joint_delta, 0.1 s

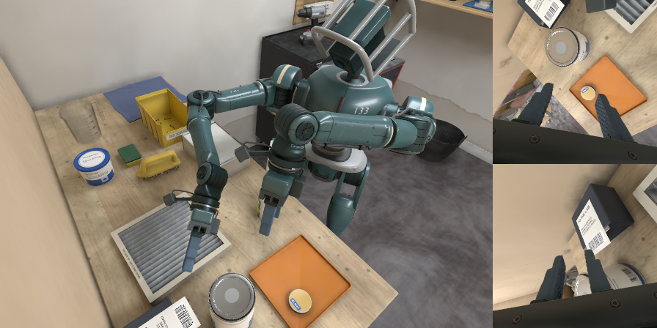R joints 95 36 -96 79 -129 38 123, 723 -166 171, 86 20 -48, -36 -42 -83, 28. L joints 117 -8 -97 37 -80 91 -42, 603 -29 287, 35 2 -94, -93 -6 -35, 60. Torso joints 383. Base. Camera 929 65 772, -65 -31 -70, -46 89 3

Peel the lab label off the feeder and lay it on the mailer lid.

R466483493479467464520500 L501500500500500501500500 B500500500
